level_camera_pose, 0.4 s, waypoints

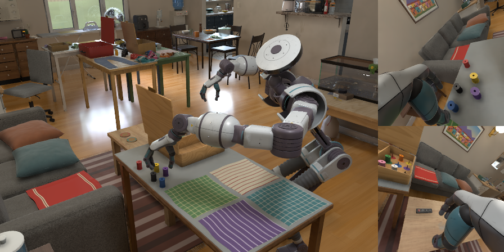R 134 776 2275, 0 100 0, -100 0 -10, 59, tips 21 18 153, 30 97 155, 6 97 155. L -151 795 1386, -1 100 -1, 100 1 -8, 64, tips 22 -15 153, 30 -99 154, 6 -101 154. Base. Camera 915, -1 40 92, 100 3 0
R533694819500600500400500490059t500500500i500500500m500500500 L462699597499600499600501492064t500500500i500500500m500500500 B500500500

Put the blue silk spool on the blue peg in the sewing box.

Ri500499500 L461707597499600499600501492052t500494500i500506500m499506500
